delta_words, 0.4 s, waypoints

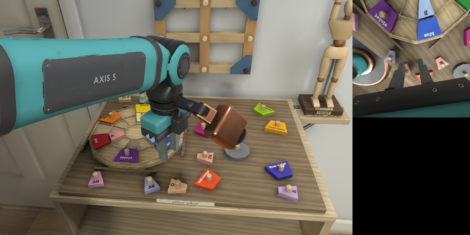R -35 452 479, -1 100 0, 62 0 79, 30. Camera 541, -2 60 80, 100 4 0

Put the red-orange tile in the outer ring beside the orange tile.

R right 92 down 18 near 35 tipright 1
